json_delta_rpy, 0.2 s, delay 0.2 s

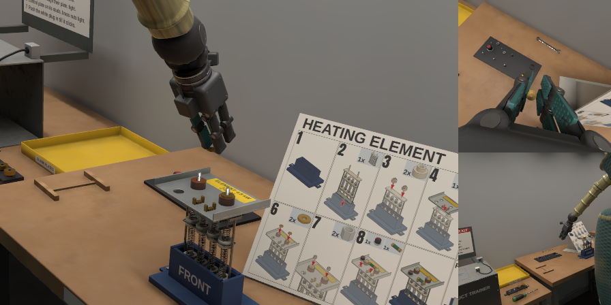R 843 -116 199, 50 20 -84, 37 -93 0, 19. Camera 169 -1254 646, 49 80 -34, 86 -50 9

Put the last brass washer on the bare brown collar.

{"arm": {"position": {"x": -22.2, "y": -36.9, "z": 13.6}, "rotation": {"roll": -0.1, "pitch": -0.3, "yaw": -5.6}, "grip": 0.10}}
